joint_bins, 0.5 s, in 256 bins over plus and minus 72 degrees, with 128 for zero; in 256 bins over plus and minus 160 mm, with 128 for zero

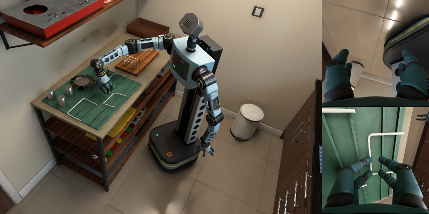R joints 76 30 -77 52 -83 91 79, 569 -199 920, -18 29 -94, -50 80 34, 13, tips 19 -14 131, 19 15 131, -19 15 131, -19 -15 131. L joints -13 33 -75 43 -122 17 -22, -63 329 447, -31 -5 -95, 70 -68 -19, 112, tips 19 66 131, 19 -66 131, -19 -66 131, -19 66 131. Torso joints 712. Base. Camera 956 1068 2128, -39 -58 -72, -87 48 10

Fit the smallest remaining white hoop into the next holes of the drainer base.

124 124 127 122 127 125 122 30 128 128 128 128 128 128 128 128 128 128 128 128 128 128 128 128 128 128 128 255 128 128 128 128 128 128 128 128 128 128 128 128 128 128 128 128
